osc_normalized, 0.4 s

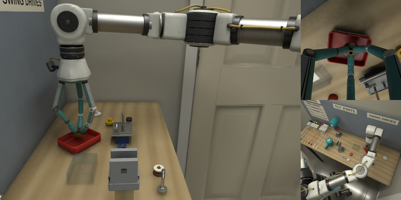R 660 66 47, 0 0 -100, -35 -94 0, 9, tips 0 -10 199, 10 6 199, -10 6 199. Base. Camera 174 432 361, 52 -78 -36, -82 -56 3

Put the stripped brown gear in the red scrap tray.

[-0.002, -0.002, -0.096, 0.000, 0.000, 0.000, 1.00, 0.000, -0.006, 0.004, 0.000, 0.000, 0.000, -0.007, 0.000, 0.001, 0.000, 0.000, 0.000]
